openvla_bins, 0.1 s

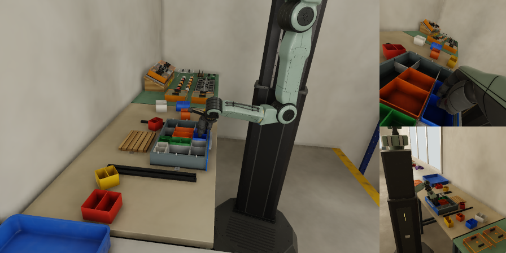R 56 37 1288, -23 83 51, 18 -48 86, 0, tips 19 47 149, 30 64 150, 8 65 149, -13 51 67. Base. Camera 653, 4 -90 -43

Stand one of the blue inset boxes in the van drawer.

128 128 128 128 128 128 0 128 126 129 128 130 129 128 130 129 128 128 128 128 128 128
